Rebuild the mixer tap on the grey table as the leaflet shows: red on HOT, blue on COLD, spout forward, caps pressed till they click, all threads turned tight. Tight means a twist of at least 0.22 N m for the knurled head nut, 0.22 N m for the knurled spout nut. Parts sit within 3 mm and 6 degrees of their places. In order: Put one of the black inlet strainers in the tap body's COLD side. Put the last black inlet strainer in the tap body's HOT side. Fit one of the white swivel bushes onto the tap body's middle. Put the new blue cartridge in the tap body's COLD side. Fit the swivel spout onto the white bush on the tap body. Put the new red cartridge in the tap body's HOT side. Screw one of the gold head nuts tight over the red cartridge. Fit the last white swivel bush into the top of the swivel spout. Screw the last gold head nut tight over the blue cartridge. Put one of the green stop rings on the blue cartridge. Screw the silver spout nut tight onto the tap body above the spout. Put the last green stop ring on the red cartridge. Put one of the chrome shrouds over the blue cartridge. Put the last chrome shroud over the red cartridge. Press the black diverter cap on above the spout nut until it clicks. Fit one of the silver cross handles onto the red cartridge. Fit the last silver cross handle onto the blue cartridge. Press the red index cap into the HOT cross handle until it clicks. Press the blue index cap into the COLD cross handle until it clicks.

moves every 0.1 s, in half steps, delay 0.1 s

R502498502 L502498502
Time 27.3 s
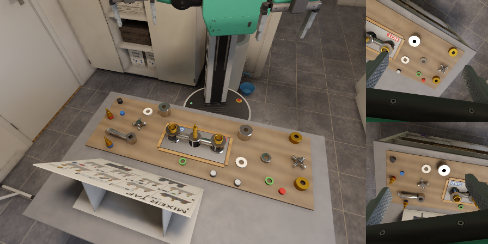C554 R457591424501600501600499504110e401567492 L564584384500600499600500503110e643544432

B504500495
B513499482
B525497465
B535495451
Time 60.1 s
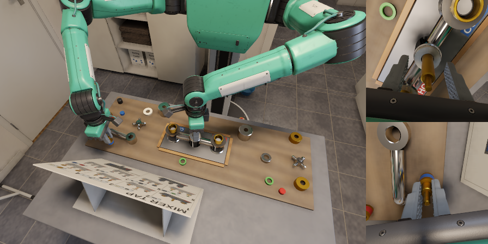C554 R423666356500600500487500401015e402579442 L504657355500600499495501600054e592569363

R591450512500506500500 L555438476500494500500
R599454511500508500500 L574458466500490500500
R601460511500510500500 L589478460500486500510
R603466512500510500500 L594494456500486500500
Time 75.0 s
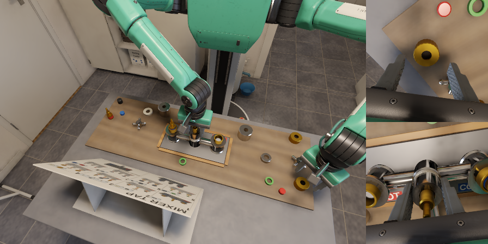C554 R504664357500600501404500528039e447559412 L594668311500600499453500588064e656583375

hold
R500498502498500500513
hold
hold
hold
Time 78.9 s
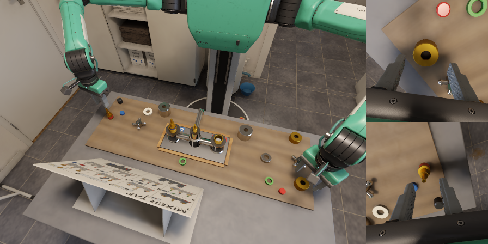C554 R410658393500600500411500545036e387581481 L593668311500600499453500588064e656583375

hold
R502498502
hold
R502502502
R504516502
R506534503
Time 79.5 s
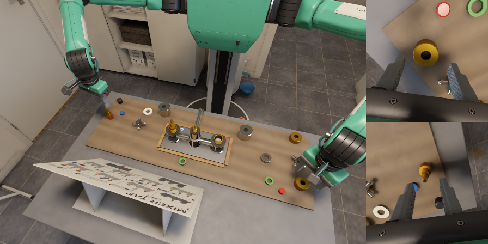C554 R410658392500600500411500545036e387582480 L593668311500600499453500588064e656583375

R506548503502500500500e500520480
R506552503e498530484
R504546500e500524484
R502534502
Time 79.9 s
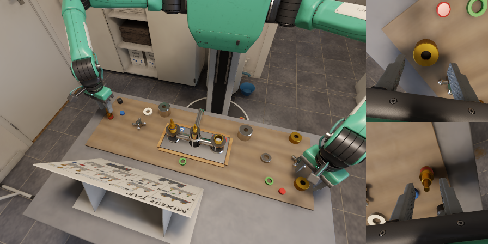C554 R411669393500600501411500545036e386587478 L593668311500600499453500588064e656583375

R502522502
R502510502
R500504502
hold
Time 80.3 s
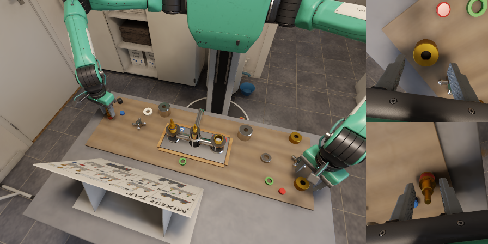C554 R411674393500600501411500545036e386588477 L593668311500600499453500588064e656583375

hold
R502496502500500500464
hold
hold
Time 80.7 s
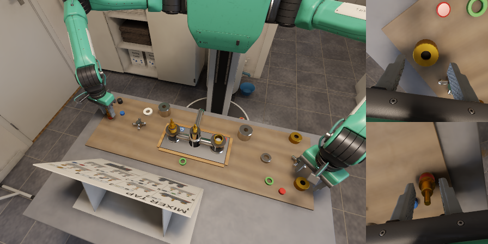C554 R411674393500600501411500545015e386588477 L593668311500600499453500588064e656583375

hold
hold
hold
R502488500
R506474499
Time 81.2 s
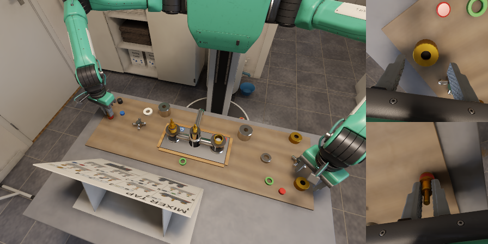C554 R411674393501600501411500545015e386588477 L593668311500600499453500588064e656583375

R519454496
R535440490
R557432480
R571432474e517462454
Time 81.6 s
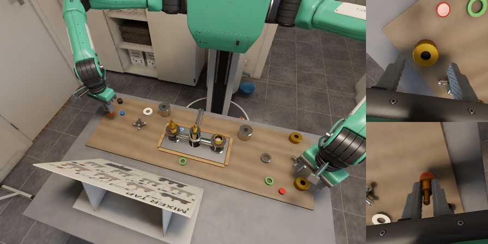C554 R419661390500600501411500545015e387584475 L593668311500600499453500588064e656583375

R582438471498502500500
R586444469
R590450470
R592454468
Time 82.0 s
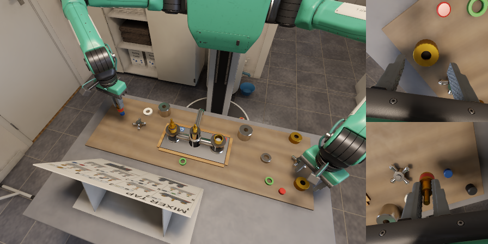C554 R435650384500600500411500546015e392576463 L593668311500600499453500588064e656583375

R592458466e540466428
R592462466e544466429
R596464467e549472427
R596468467e552476427
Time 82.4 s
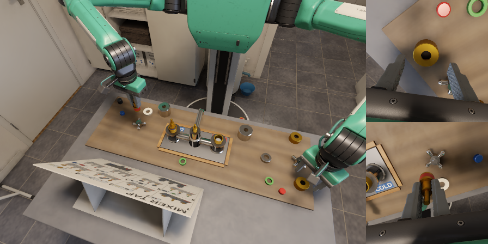C554 R455641376500600501411500546015e402569448 L593668311500600499453500588064e656583375

R594472466e554482430
R596474467e560482430
R596478467e564486431
R596482467e568488433
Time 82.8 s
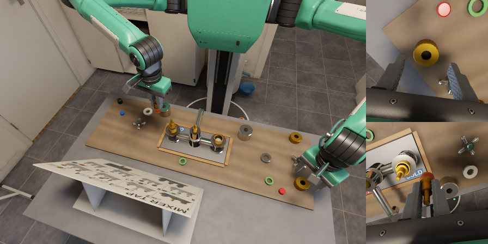C554 R477636368500600501411499546015e415564432 L593668311500600499453500588064e656583375

R598486467e572492436
R599490465e575496438
R598498467e579502441
R596504467e581508443
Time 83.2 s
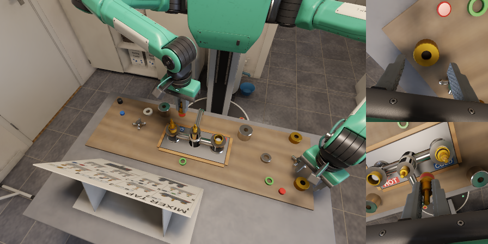C554 R499634360500600501411499546015e432562419 L594668311500600499453500588064e656583375

R592516468e581516447
R588526470e578522452
R571538476
R552546482
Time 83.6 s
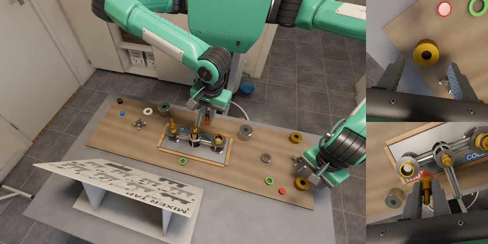C554 R520638352500600501411499546015e449566408 L594668311500600499453500588064e656583375

R531546491
R514540498
R504528500
R500518502
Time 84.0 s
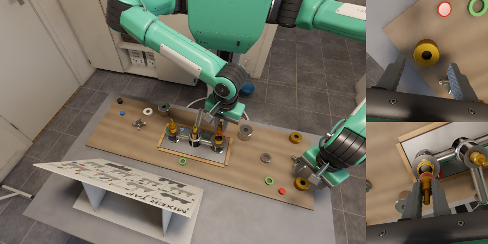C554 R526648350500600501411499546015e454572405 L594668311500600499453500588064e656583375

R500508502
hold
hold
hold
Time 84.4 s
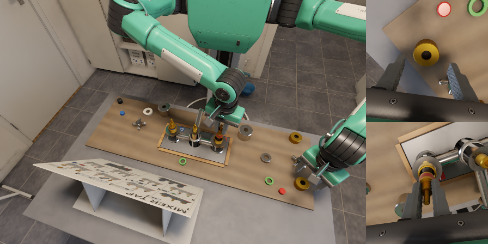C554 R526650350500600501411500546015e454572405 L594668311500600499453500588064e656583375

hold
R498496504
R496496504
hold
R496498504
hold
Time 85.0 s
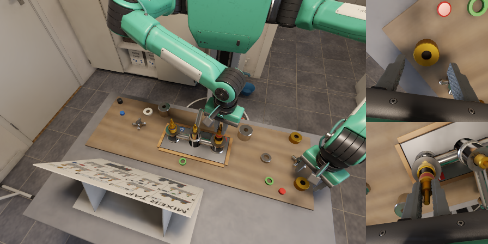C554 R526650350500600501411500546015e453572405 L594668311500600499453500588064e656583375

hold
R500506502 L498510502
R502516502 L496524500
R500516502 L496532498
